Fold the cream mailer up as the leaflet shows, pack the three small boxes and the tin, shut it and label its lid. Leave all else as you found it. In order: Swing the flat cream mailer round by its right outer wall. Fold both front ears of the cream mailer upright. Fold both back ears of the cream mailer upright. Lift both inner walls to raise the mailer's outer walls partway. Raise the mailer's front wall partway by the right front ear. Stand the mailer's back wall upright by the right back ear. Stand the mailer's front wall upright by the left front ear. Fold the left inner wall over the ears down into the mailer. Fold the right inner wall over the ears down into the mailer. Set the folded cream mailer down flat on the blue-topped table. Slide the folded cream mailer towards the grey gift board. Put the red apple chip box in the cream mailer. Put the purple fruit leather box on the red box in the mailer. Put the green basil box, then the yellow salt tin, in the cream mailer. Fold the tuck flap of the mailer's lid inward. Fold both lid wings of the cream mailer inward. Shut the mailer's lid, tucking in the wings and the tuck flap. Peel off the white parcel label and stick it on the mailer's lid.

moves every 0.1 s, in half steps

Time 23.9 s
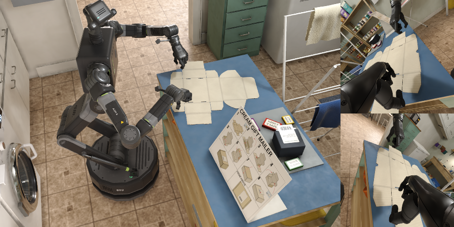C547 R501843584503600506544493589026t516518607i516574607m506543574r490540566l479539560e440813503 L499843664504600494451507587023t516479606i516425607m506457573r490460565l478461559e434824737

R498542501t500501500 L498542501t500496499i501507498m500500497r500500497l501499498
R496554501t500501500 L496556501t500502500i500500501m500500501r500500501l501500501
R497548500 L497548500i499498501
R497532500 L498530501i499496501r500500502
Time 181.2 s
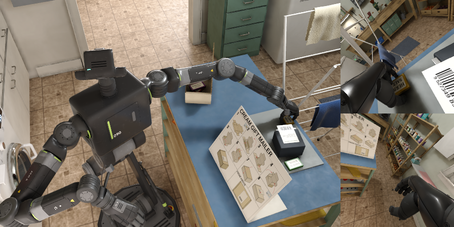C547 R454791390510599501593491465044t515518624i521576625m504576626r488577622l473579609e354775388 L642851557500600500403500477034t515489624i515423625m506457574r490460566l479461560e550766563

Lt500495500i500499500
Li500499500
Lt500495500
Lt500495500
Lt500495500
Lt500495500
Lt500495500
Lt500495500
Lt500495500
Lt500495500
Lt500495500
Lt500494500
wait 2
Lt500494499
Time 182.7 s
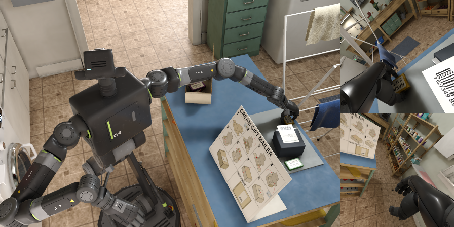C547 R454791390510599501593491465044t515518624i521576625m504576626r488577622l473579609e354775388 L642851557499600500403499477027t515482625i515422625m506457574r490460566l479461560e550766563

Lt500494499
hold
Lt500499500
Lt501492499i501508499m500500499r500500499l500500499
Lt501484497i501516498m500500497r500500497l500500497
Lt502477495i502521496l501500497
L499498498t501479495i502521496m500500497r500500497
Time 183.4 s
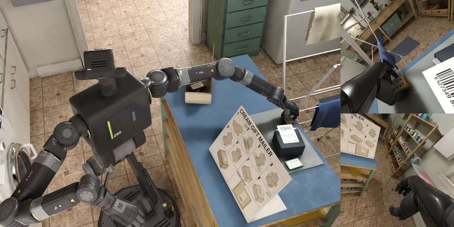C547 R454791390510599501593491465044t515518624i521576625m504576626r488577622l473579609e354775388 L642851557500600500403500477024t515479624i515424625m506456572r490460564l479461557e550766563

L499488498t502478495i503522495m500500497r500500497l501499498
L499472498m500500497l500500498
L499434498m500500497r500500497l500500498
L497400500m500500497r500500497l500500498
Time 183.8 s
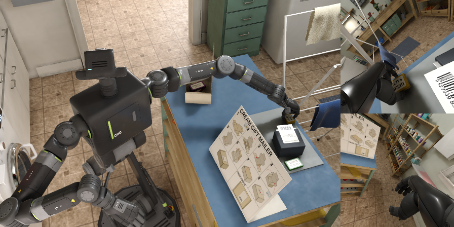C547 R455791390510599501593491465044t515518624i521576625m504576626r488577622l473579609e354775388 L642845557500600500403500477023t515478624i516424625m506456568r490460561l479461555e549763566

L497378500
L497382500m500500497r500499497l500499498
L497422500
L499470498
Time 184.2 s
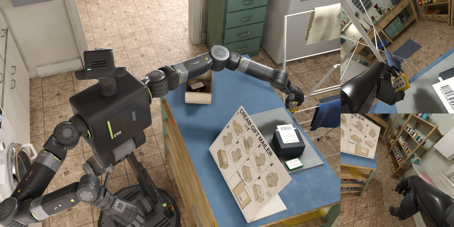C547 R454791390510599501593491465044t515518624i521576625m504576626r488577622l473579609e354775388 L642824557500600500403500477023t515478624i516424625m506456565r491459557l479460552e544758574

Lm500499498r499499499l500499499
hold
hold
L483488455499512498500r500498499l500499499
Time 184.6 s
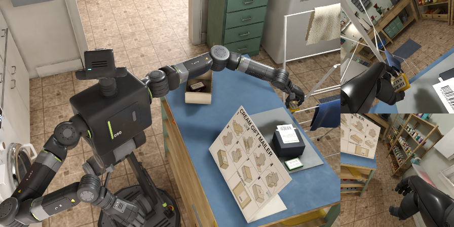C547 R455791390510599501593491465044t515518624i521576625m504576626r488577622l473579609e354775388 L642824557500600500403500477023t515478624i516424625m506455563r490459557l478459552e545758574

L470480412499522498500
L461474381499530498500
L458470376499534498500
L452462375499536498500
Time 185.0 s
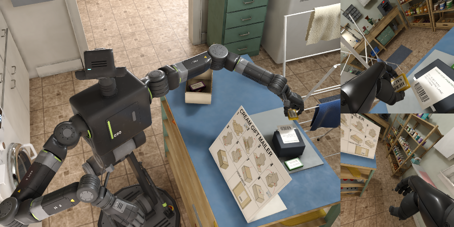C547 R454791390510599501593491465044t515518624i521576625m504576626r488577622l473579609e354775388 L635819536501600499400501496023t515478624i516424625m506455563r490457556l478458551e543758576

L446452387499534498500
L436438398497532500500
L431426410497530500500
L424414414497530500500
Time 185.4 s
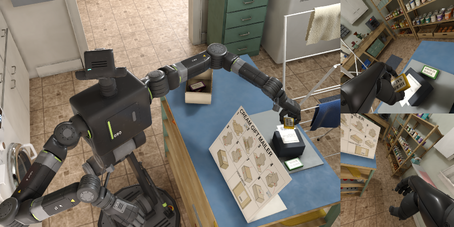C547 R455791390510599501593491465044t515518624i521576625m504576626r488577622l473579609e354775388 L623808515502600498402503519023t515478624i516424625m506455563r490457556l478458551e543757577

L425410419497530500500
L427406422497528500500
L430408422499528498500
L427412422499530498500e511480479
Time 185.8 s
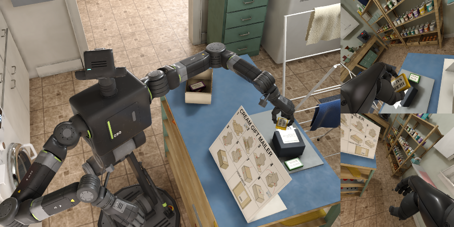C547 R454791390510599501593491465044t515518624i521576625m504576626r488577622l473579609e354775388 L608789499503600496408504538023t515478624i516424625m506455563r490457556l478458551e543755576

L423422420498532501500e512476476
L415440419498536501500e511478479
L405458419497538500500e510482480
L397474425497538500500
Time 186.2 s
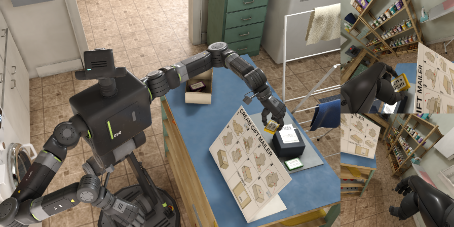C547 R454792390510599501593491465044t515518624i521576625m504576626r488577622l473579609e354775388 L594778484503600495418505557023t515478624i516424625m506455563r490457556l478458551e545751572

L392488429497538500500
L397512428497538500500
L403532426497540500500
L409550421498542501500t503479495i501522495
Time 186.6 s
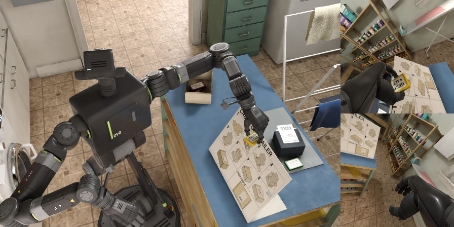C547 R454791390510599501593491465044t515518624i521576625m504576626r488577622l473579609e354775388 L570778468502600492439507579023t515478624i516424625m506455563r490457556l478458551e548750567

L411556417497544502500e519490455
L406554421496544501500
L402546429496544501500
L401540443497540500500
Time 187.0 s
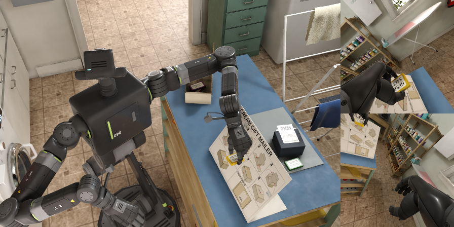C547 R454791390510599501593491465044t515518624i521576625m504576626r488577622l473579609e354775388 L550790452499600491467508594023t517478624i514424625m506455563r490457556l478458551e552748557

L411530457497534500500
L445516477497520500500
L480506493498508501500
Lt500479494
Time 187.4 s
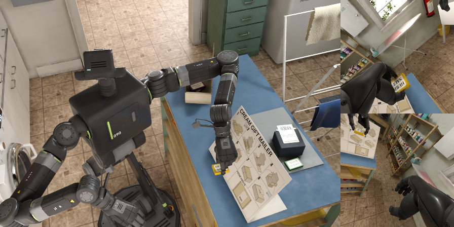C547 R454792390510599501593491465044t515518624i521576625m504576626r488577622l473579609e354775388 L538794446498599490482509598023t517478624i514424625m506455563r490457556l478458551e553749551

L501498502
hold
B499498503
B496491512
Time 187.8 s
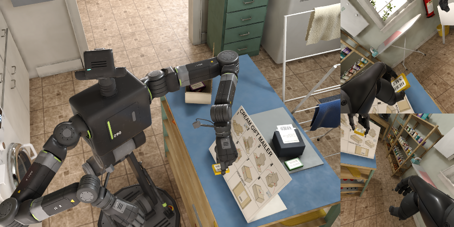C547 R455791390510599501593491466044t515518624i521576625m504576626r488577622l473579609e354775388 L538794446497599490482509598023t516478624i514424625m506455563r490457556l478458551e553749551

B493482524
B489472537
B486464549
B484456559
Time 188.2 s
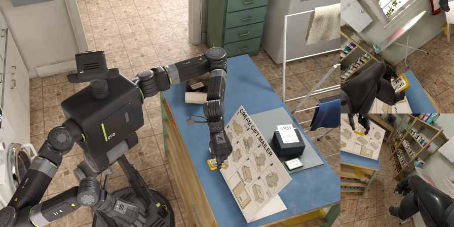C547 R455791389510599502596491475044t515518624i521576625m504576626r488577622l473579609e354774377 L532794454498599490472509596023t516478624i514424625m506455563r490457556l478458551e536748560

B482450567
Lt500479495i504522495 B481446572
B480444575
B480442578
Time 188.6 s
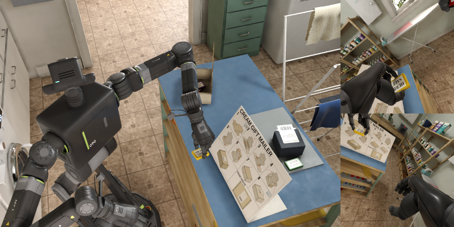C547 R454791388509599504599491496044t515518624i521576625m504576626r488577622l473579609e359775355 L517794467500599489453510588023t515478624i515424625m506455563r490457556l478458551e499749572

B480443577
B481446573
B482450567
B484456559
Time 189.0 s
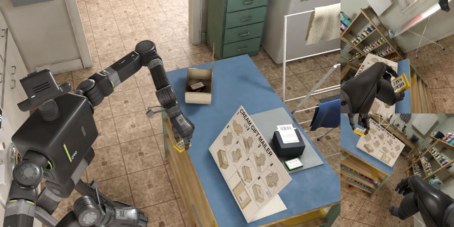C547 R454791386509599506598490518044t515518624i521576625m504576626r488577622l473579609e370775333 L498794477503599490435510575023t514478624i516424625m506455563r490457556l478458551e458749575

B486463549
B489472538
B493481526
B497491512
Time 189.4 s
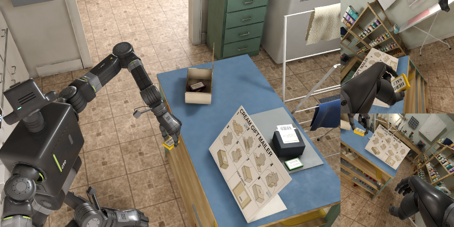C547 R455791384508599507595490529044t515518624i521576625m504576626r488577622l473579609e378775323 L487794480504599490426510567023t514478624i516424625m506455563r490457556l478458551e436749574

B499498505
B501500505
B502498511
B504496517
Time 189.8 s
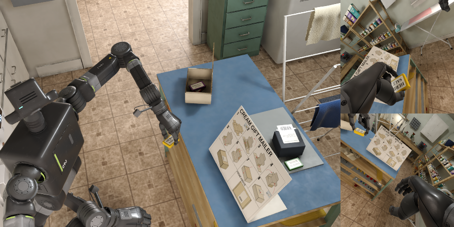C547 R457791387507599507594491532044t515518624i521576625m504576626r488577622l473579609e380775322 L488794483504599490425510565023t514478624i516424625m506455563r490457556l478458551e433749574

B505495523
B506493528
B506492533
Lt503479495 B508491539
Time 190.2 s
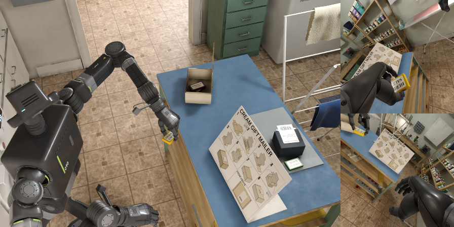C547 R464791390507599508592491539044t515518624i521576625m504576626r488577622l473579609e393775320 L487794488505599491420509559023t514478624i516424625m506455563r490457556l478458551e425749575

B509491543
B510490548
B511488554
B512487558
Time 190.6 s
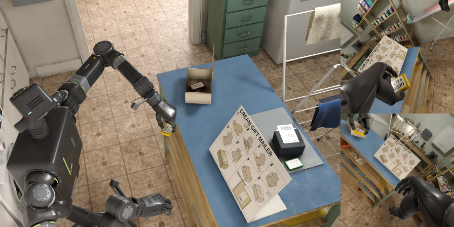C547 R474791398506599509586491550044t515518624i521576625m504576626r488577622l473579609e415775319 L485794498506599491413510549024t515478624i516424625m506455563r490457556l478458551e411749577

B513487560
B514486565
B514485569
B515484573
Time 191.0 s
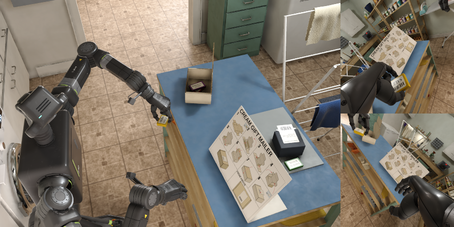C547 R489791414504599510574491567044t515518624i521576625m504576626r488577622l473579609e445775324 L478794514508599493405510529024t515478624i516424625m506455563r490457556l478458551e392749576

B516484576
B517483578
B517483580
B517483582
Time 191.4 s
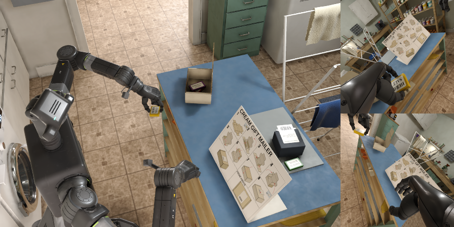C547 R502791434501599510556491582044t515518624i521576625m504576626r488577622l473579609e479775337 L468794529509599495401510506024t515478624i516424625m506455563r490457556l478458551e369749569

B518482583
B519481586
B518482586
B519482588
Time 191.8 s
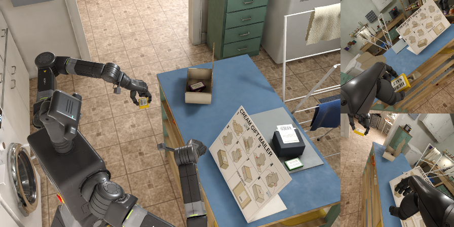C547 R509791459499599510534491594044t515518624i521576625m504576626r488577622l473579609e512775359 L453794542510599497402509481024t515478624i516424625m506455563r490457556l478458551e347749557

B519481588
B519481587
B518482587
B518482586
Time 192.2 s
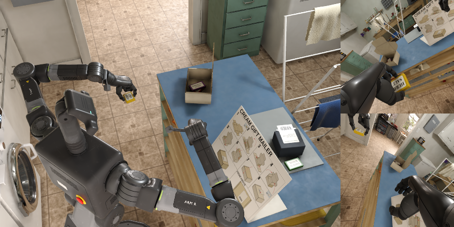C547 R510792486496599510508491599044t515518624i521576625m504576626r488577622l473579609e539775390 L434794552511599500410509457024t515478624i516424625m506455563r490457556l478458551e328749538

B518482586
B518482584
B518482582
B517483580
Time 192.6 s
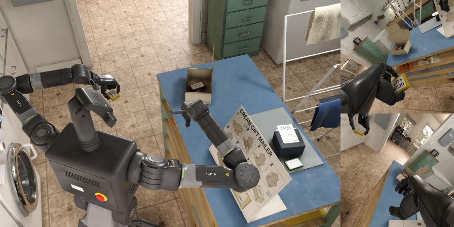C547 R505791508494599509486491599044t515518624i521576625m504576626r488577622l473579609e556775426 L416794556510599502422510438024t515478624i516424625m506455563r490457556l478458551e315749516

B516484577
B516484573
B515484571
Lt503479495 B514486567
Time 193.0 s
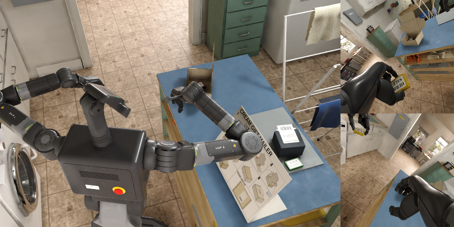C547 R496791530492599507464491593044t515518624i521576625m504576626r488577622l473579609e564775460 L398794556510599505438510422024t515478624i516424625m506455563r490457556l478458551e308749495

B513487563
B513487560
B512487556
B510489550
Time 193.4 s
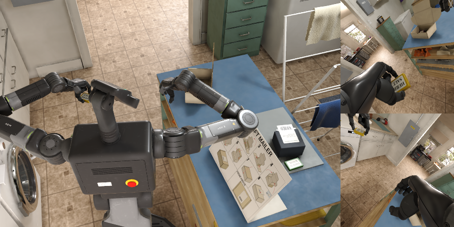C547 R483791547491599505446491584044t515518624i521576625m504576626r488577622l473579609e564775488 L382794552508599506456510411024t516479624i516425625m506455563r490457556l478458551e307749477

B509490545
B508491541
B508492537
B506493531
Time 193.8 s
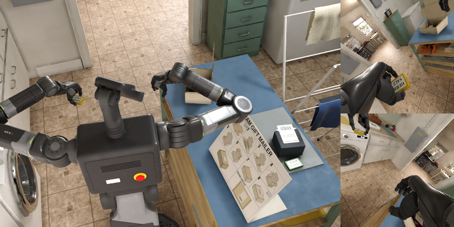C547 R473791556490599504436491576044t515518624i521576625m504576626r488577622l473579609e561775508 L373794548507599507467509406024t516479624i516425625m506455563r490457556l478458551e307749464

B505494526
B504495520
B503497514
B502498509
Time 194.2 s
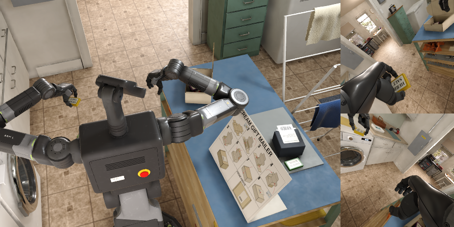C547 R468792560490599503431491572044t515518624i521576625m504576626r488577622l473579609e559775517 L368794546507599508473509404024t516479624i516424625m506455563r490457556l478458551e308749458

hold
hold
hold
Rt500499500i500501500m500500499
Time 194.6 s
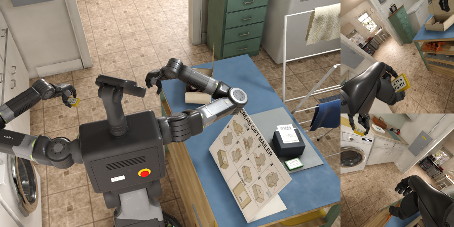C547 R467791560490599503431491571044t515518624i521576625m504576626r488577622l473579609e559775519 L368794546507599508474509404024t516479624i516424625m506455563r490457556l478458551e309749457

Rt500493501i499509501m500490495r500494498l500498500
Rt500482501i497518501m500477480r500478487l502484497
Rt500476500i495525499m501470461r502466467l506464481
Rt500477498i495518498m502479457r502470453l505463463
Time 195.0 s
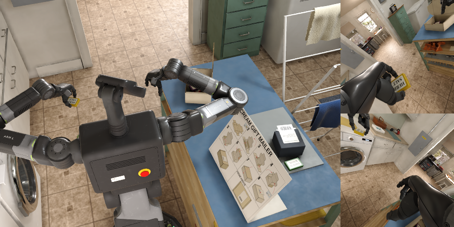C547 R467791560490599503431491571061t515497625i517599626m505548596r489547599l478552599e559775518 L368794546507599508474509404024t516479624i516424625m506455563r490457556l478458551e309749457

Ri497511497m502491470r502487461l502477456
Rr501497477
Ri500502499m500499496
Rr500500498l501500498
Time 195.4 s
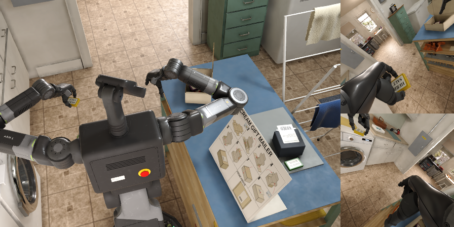C547 R467791560490599503431491571069t515488623i515601625m506544575r490540568l478539561e559775518 L368794546507599508474509404024t516479624i516424625m506455563r490457556l478458551e309749457

R502488499500502497500t500506501i499499500m500500499r500500498l501501498
R510450503503506490500t500510502i500496501m500500499
R518412507507512482500t500505501i500499500
R525388509509518478500t500507502i500498501m500500499r500500499l500500499
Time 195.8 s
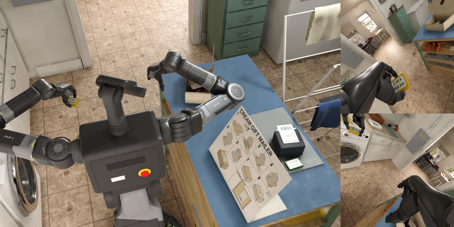C547 R470780561499600507434494575059t515495625i515595627m506543574r490540566l479539560e556771523 L368794546507599508474509404024t516479624i516424625m506455563r490457556l478458551e309749457

R536386508510522477500t500498500i500505499m500500501
R559404508508524481500m500500501
R585426505507530487500e525444481
R611454503507534492500e557454443
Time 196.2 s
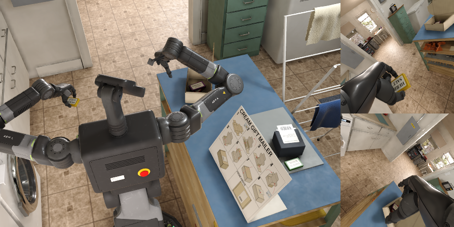C547 R481763563511599511447497585062t515494625i515600626m506543575r490540566l479539559e553760527 L367794546507599508474509404024t516479624i516424625m506455563r490457556l478458551e309749457

R627470501506538498500m500500499
R634482500506538501500
R637486501507540502500
R635494495506538501500
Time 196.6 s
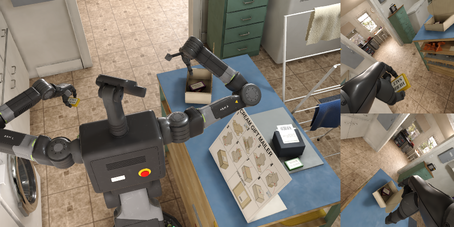C547 R509758563514598512472493596063t515494625i515600626m506543574r490540566l479539559e568757508 L368794546507599508474509404024t516479624i516425625m506455563r490457556l478458551e309748457

R631502487504538502500
R629512477502538503500e547476361 Lt501479495
R626522471504538505500r500500501e535478352
R624528465504536505500
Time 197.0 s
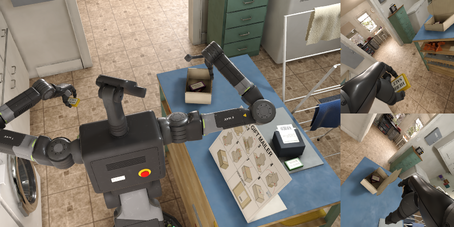C547 R539762558514598510502490599063t515494625i515600626m506543574r490540566l479539559e577752480 L368794546507599508474509404024t516479624i516424625m506455563r490457556l478458551e309749457

R626530464502536506500
R626532464501538504500
R626534464501538504500
R625534462502538506500e486496413
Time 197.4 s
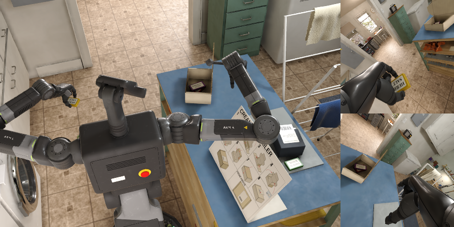C547 R562768551513599508525489596063t515494625i515600626m506543574r490540566l479539559e577749455 L368794545507599508474510404024t516479624i516424625m506455563r490457556l478458551e309749457

R624532461502536506500e485502431
R620532459501536504500e486506443
R615536452499538506500e485504448
R606540438499540508500e483504448
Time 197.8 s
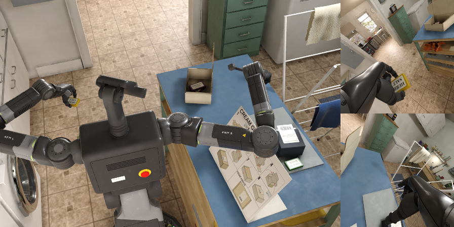C547 R590777540509599505553491584063t515494625i515600626m506543574r490540566l479539559e574749442 L368794545507599508474510404024t516479624i516424625m506455563r490457556l478458551e309749457

R600542426499542508500e480506445
R592544417498542507500e477504444
R589546412496542508500e479506453
R584546413497542510500
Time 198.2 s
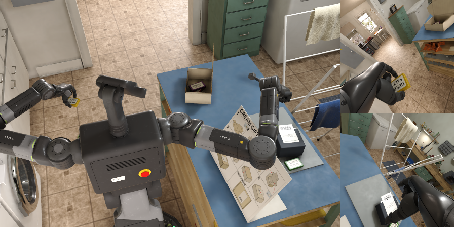C547 R609786522503600502576497564063t515494625i515600626m506543574r490540566l479539559e569751431 L368794545507599508474510404024t516479624i516424625m506455563r490457556l478458551e309749457

R574538426497538510500
R544522456496522505500
R512506486497508500500
hold
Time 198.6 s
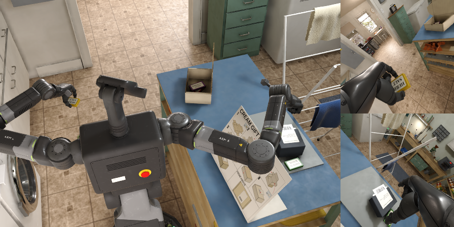C547 R617791513500600500585500553063t515494625i515600626m506543574r490540566l479539559e567751427 L368794545507599508474510404024t516479624i516424625m506455563r490457556l478458551e309749457

hold
hold
R498498501
hold
